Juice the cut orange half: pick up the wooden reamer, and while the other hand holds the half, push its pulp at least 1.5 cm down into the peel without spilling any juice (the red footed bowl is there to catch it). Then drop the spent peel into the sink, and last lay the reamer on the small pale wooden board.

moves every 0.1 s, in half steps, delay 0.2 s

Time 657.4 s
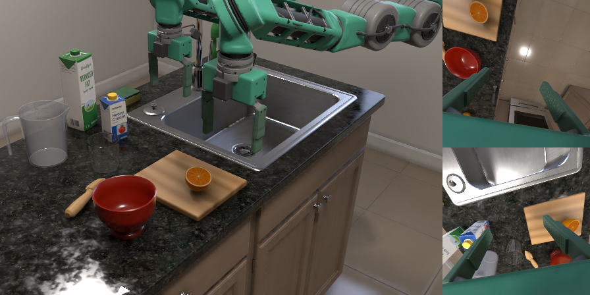C530 R469657593500600500580500439104e536620655 L507634485500600500580500440104e579592543

hold
B502500506
B508499521
B515499539
B520498553
B521498557
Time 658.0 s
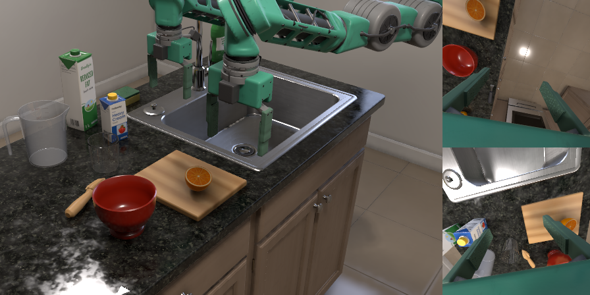C530 R469657584500600500583500444104e532620650 L513634479500600500583500444104e581592541

B519498551
B514499535
B506500515
hold
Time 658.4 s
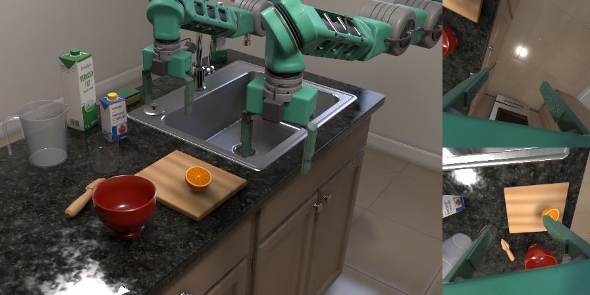C530 R470657563500600500590500456104e524620638 L528634465500600500590500456104e587592536

hold
hold
hold
hold
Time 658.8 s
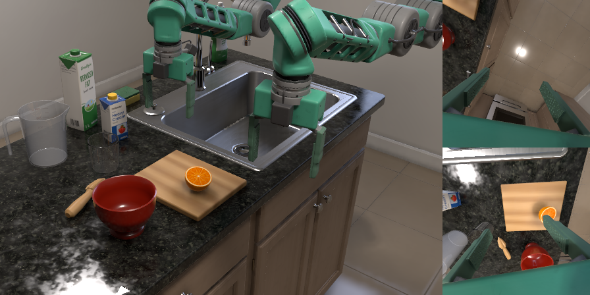C530 R471657561500600500590500457104e523620636 L529634464500600500590500457104e588592535

R483498487500484500460 L495512519496510501482
R464494470500468500460e473498464 L491524540490524500500
R445492457500448500460e459500444 L487538563481540497500e506540531
R438492452500436500500e452498440 L485542574475552496500
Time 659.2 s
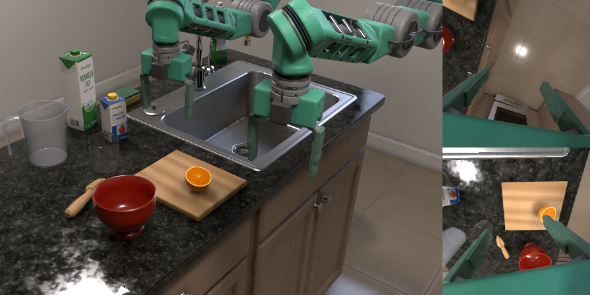C530 R468657558500600500594500467104e520619632 L529636468500600497587499450104e589597539

R436490451500428500460 L485544582472562493500
R441494454500426500464 L487548584472566489500
R443492454498424500500 L484540576469568485500
R443492456498424502500 L485540572468568481500
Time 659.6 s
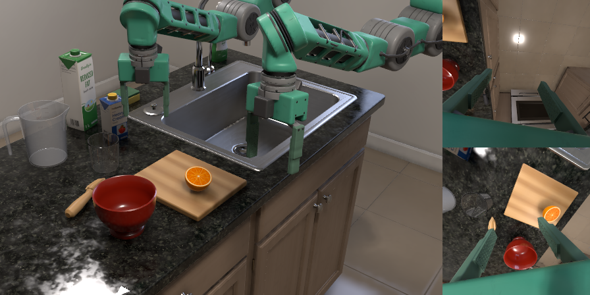C530 R457656550501600501600499508079e513618623 L526644481499598481564486425090e593607552

R448494459498424502500 L484540570469566477500
R448494459498424500500 L484538566469564473500
R450494458498424500500 L479536565468562469500
R450494460498424500500 L479536565468560467500
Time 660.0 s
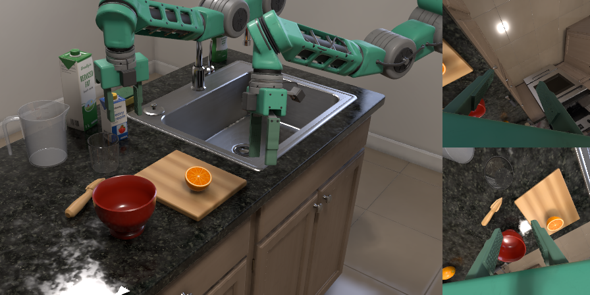C530 R446654541501600501582499557056e504613613 L523652496498592460520461410086e601618568

R450496460498424500500 L475534564467560463500
R450498460498422500500e462464460 L475536562468558461500
R450504460498422502500e464462462 L470534560468554457500e509518529
R450512460498424502500e464472462 L468534561467552455500e500514524
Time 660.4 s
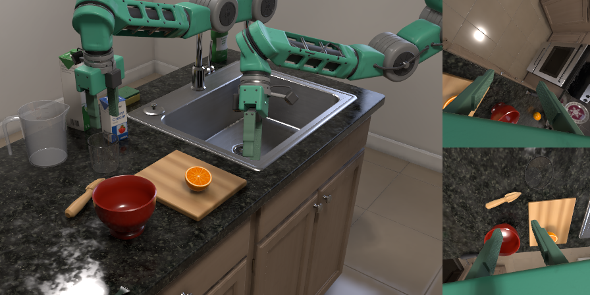C530 R436653533501600501541498591056e496606605 L518659509497580440471442424086e607624578

R455526464498424500500e463488464 L463534564467550451500e492510522
R457532465498424500500 L461532562466546449500e481502520
R464546470498424500500 L459534563466542447500
R469556475498422500500 L455538567467540445500
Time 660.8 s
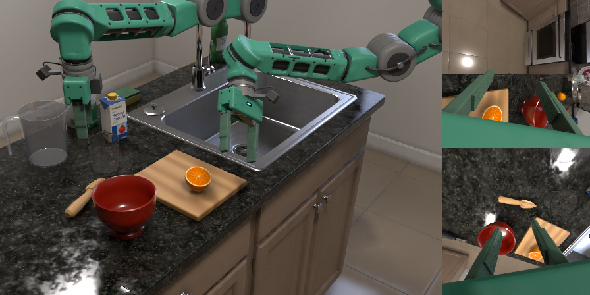C530 R426656526501600501489499599056e488600597 L512665521496565424430445455086e608626583

R479568484498422500500 L452538572467538443500
R486574490498424500500 L449540575469534443500
R495580495500428500500 L450544572472528446500
R499580496500432500500 L450546568475522454500
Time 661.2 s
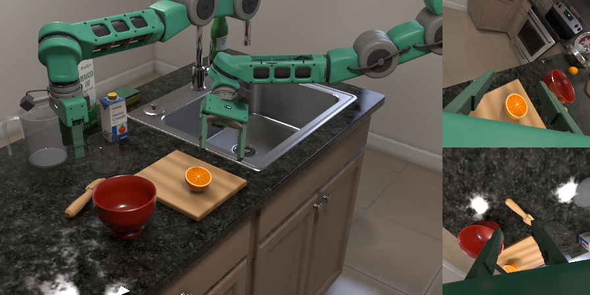C530 R420667521501600501439499579056e483598591 L502673535496547412405472489086e600626588

R500572498498442500500 L458544550482514469500
R500562500498454500500 L469542530
R500542500498472500500 L483528509500502498500
L494516501
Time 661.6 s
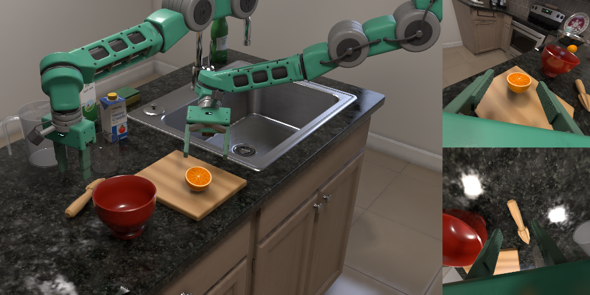C530 R420682521501600502411500545056e481601589 L493682548496534406400500505086e583622594

Re500500502 Le504510499
R500500500 L498500500
hold
R501504504500500500484 L497502496
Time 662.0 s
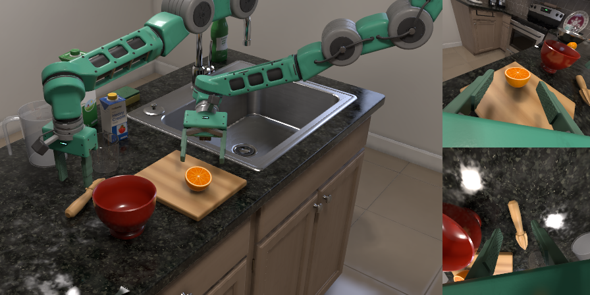C530 R420686521501600501407500537056e481602589 L492685548495534406400500505086e579622595

R505520515e501502504 L495514487501498504500e495508495
R511538526e503498508 L493526473500496510500e490514490
R516558534500502500500 L492532459501494516500
R514564534 L491534453501494518500
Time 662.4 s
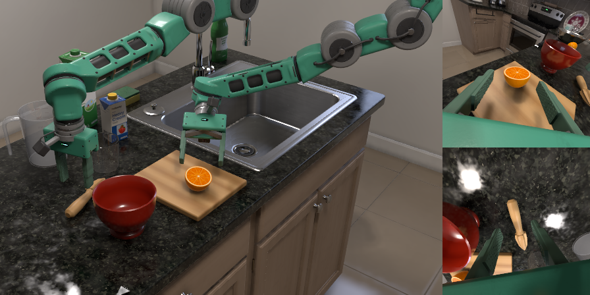C530 R421689523501600501407500537056e481602590 L491687546495534406400498504086e579623595

R511564524 L494528456
R504552511 L497524462
R498538502 L498516468
R498530500 L499512474
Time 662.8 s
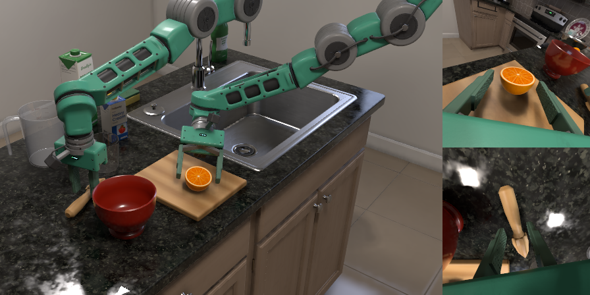C530 R423701528501600501408500538040e484607593 L490693538496534406401489501086e574624592

R500516500 L499506486
Re510554510
R500500500
hold
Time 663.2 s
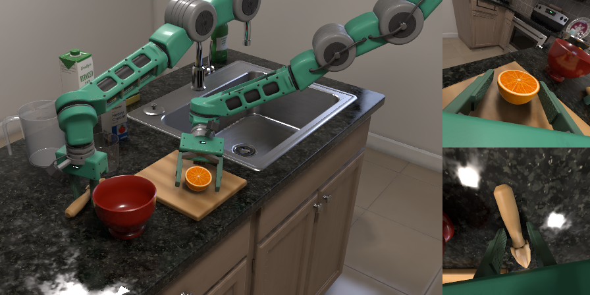C530 R423706528501600501408500538040e483608592 L490695533495534406401489501086e573623590

R500500500500500500460 L498500500500500502460
L498500502500500502460
R500500500e500506502 L500500502500500500460
Re502506502 L500500502
R500500500
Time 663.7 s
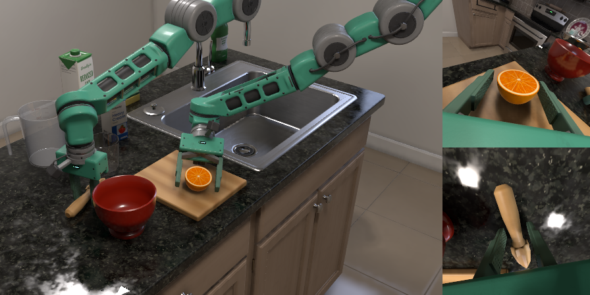C530 R423706528500600501408500538036e483609593 L489695533495534406401488501086e573624590

L500500500500500500460
L500500500500500500460
L500500500500500500460
L500500500500500500490
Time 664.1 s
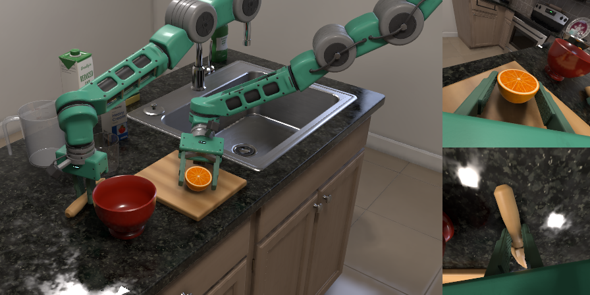C530 R423706528500600501408500538020e483609593 L489695533495534406401488501066e573624590

L500500500500500500490
L500500500500500500490
L500500500500500500490
Re502510502 L500500498500500500490
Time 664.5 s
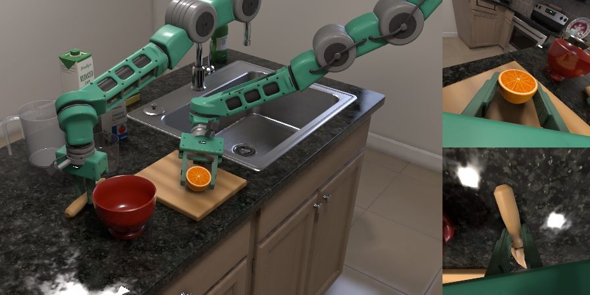C530 R423706528500600501408500538020e483609593 L490695533495534406401488501060e573624590

Le496494499
R500502500
hold
hold
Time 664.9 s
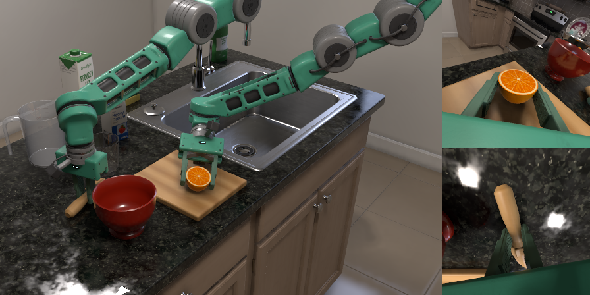C530 R423706528501600501408500538020e483610593 L490695533495534406401488501060e573623590

hold
hold
R500484500e507516507 L498478498
R500464500500504500500e513524514 L495452495500500498500e530514497
R500448500500520500500 L484428479498508488500
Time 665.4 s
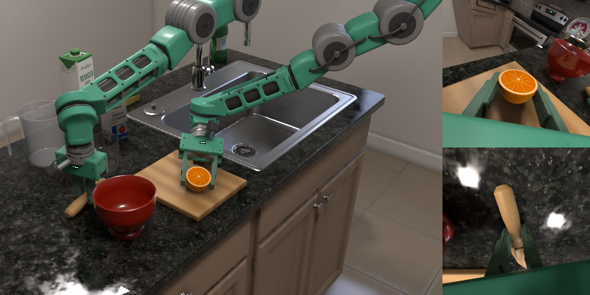C530 R423705528501600501408500538020e483611593 L489694533495534406401489501060e573623590

R502444500502538498500e508512509 L475420462498516476500
R501446496504554497500 L464424448495526460500
R499452494504560499500 L457440445491534449500
R501460496504564499500 L457456445489538441500
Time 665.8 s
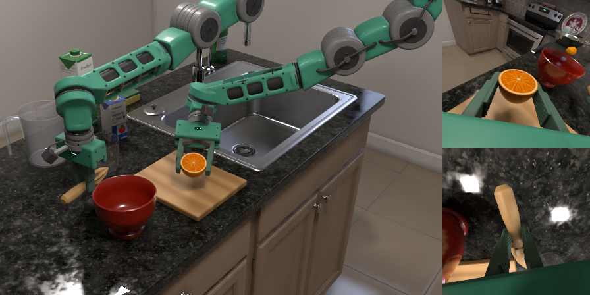C530 R423696528501600501416500554020e485614596 L486680528492534406400500508060e579625588

R504462497504564499500 L458460449487540439500
R503464495504564499500 L456462451485538440500
R503464493504564499500 L459466455483538440500
R503466493504564499500 L458466457483538442500
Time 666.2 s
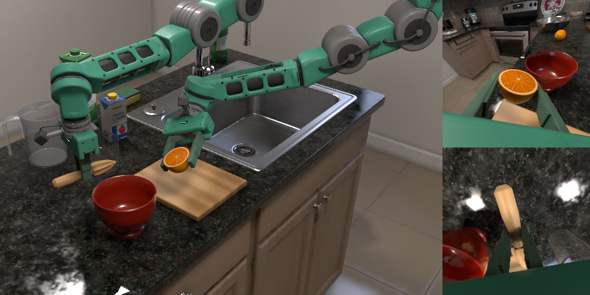C530 R424688528503600503448499585020e485613595 L477671517481532407414541532060e579622584

R502466491504564499500 L456466459481538442500
R504468489504564499500 L456468459479538443500
R506468487506564499500 L454466462475538444500e488486480
R507466484506564499500e495482487 L452468460473536444500e484488479
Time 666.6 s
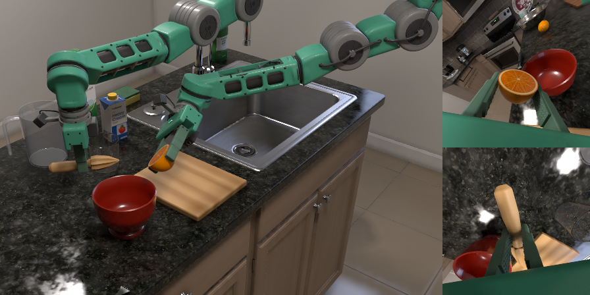C530 R424680526505600504496496600020e485611593 L467664507469530410454578542060e576617579

R511468484506564501500e497480486 L448470459471536444500e477486476
R516468479506564501500 L443484456471536444500
R524474475506558501500 L445506457472534446500
R526480475504544499500 L462530470476528456500
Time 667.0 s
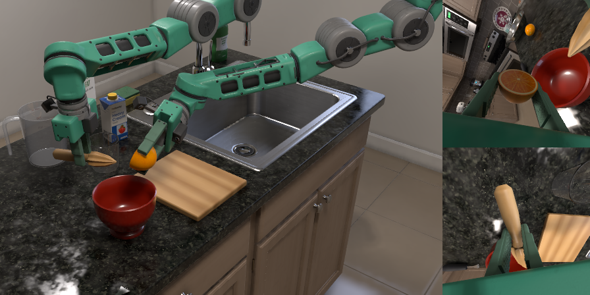C530 R427674522506600505540492591020e484608591 L457658499458528413498595531060e572613574

R527490479502526500500 L481542487482520469500
R518498489 L496536501491512483500
hold
R500498500500500500500 L498500500
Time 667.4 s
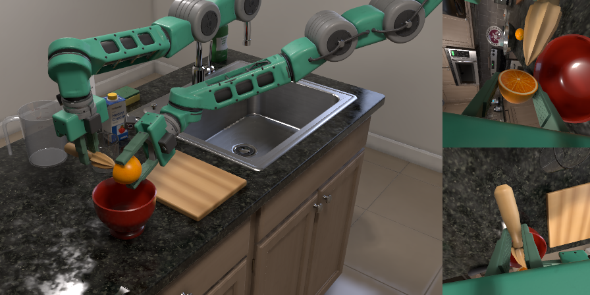C530 R431671518507600506559491580020e485608589 L452664495452527416524596517060e566609570

hold
hold
R513500492
R523500483
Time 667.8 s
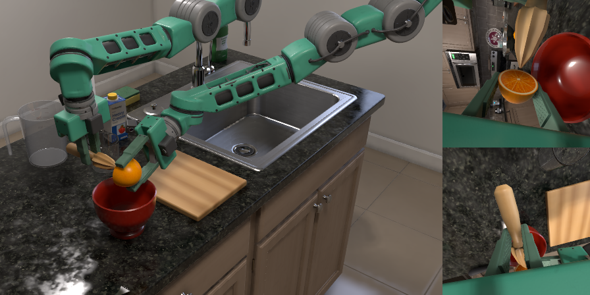C530 R432671518507600506559491580020e485608589 L452665495451527417525595516060e566610570

R525498483
R516498489
R511498492
R512500490
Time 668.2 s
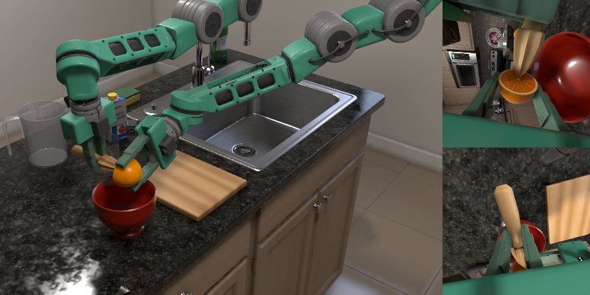C530 R436671515507600506559491580020e487608588 L452665495452527417525595516060e566610570

R512500490
R516498489
R518496487
R520498486
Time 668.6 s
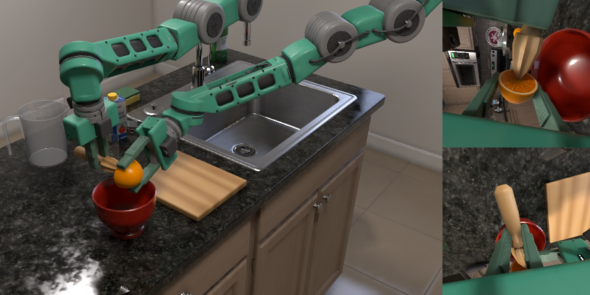C530 R437671514506600506559491580020e488608587 L453665494453527416525595517060e566610570

R521498484
R521498484
R523498483
R523498483
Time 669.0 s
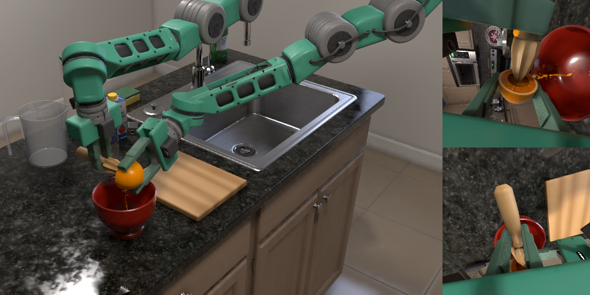C530 R439671513506600507559491580020e489608586 L453666494453527416525595517060e566610570

R523498483
R523498483
hold
hold
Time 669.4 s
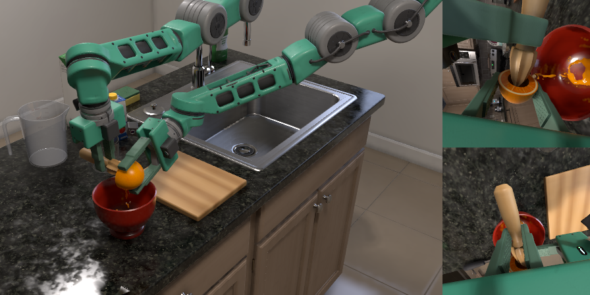C530 R441671511506600507559491580020e489608586 L453666494453527416525595517060e566610570

hold
hold
hold
hold
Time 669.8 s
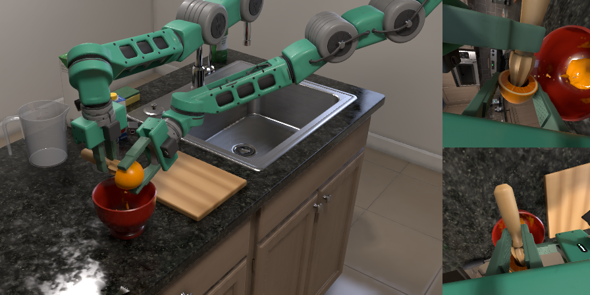C530 R442671511506600506559491580020e490608585 L453666494453527416525595517060e566610570

hold
R497500505e502498498 L490494510e507522505
R482500513 Le507520505
R470502524
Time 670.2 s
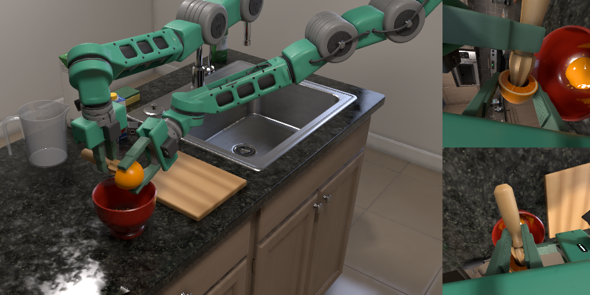C530 R441670511507600506559491580020e490608586 L453665494453527416525595517060e567611570

R462502527
R464502527
R468502524
R481502516
